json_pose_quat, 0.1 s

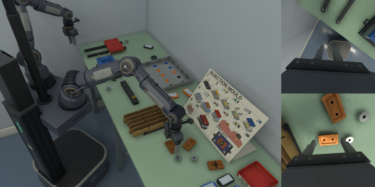R 185 -753 37, -1 0 -100, -49 -87 0, 85. L 442 269 156, 0 -1 -100, 0 -100 1, 30. Base. Camera -502 -1065 1058, 59 44 -67, 60 -80 0
{"right": {"position": [0.185, -0.753, 0.037], "rotation": [0.001, 0.967, -0.256, -0.003], "gripper": 0.085}, "left": {"position": [0.442, 0.269, 0.156], "rotation": [0.003, 1.000, 0.001, -0.001], "gripper": 0.030}, "base": [0.000, 0.000, 0.000]}

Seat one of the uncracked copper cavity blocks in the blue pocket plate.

{"right": {"position": [0.185, -0.753, 0.021], "rotation": [0.001, 0.967, -0.256, -0.002]}, "left": {"position": [0.442, 0.269, 0.157], "rotation": [0.004, 1.000, 0.001, -0.001]}}
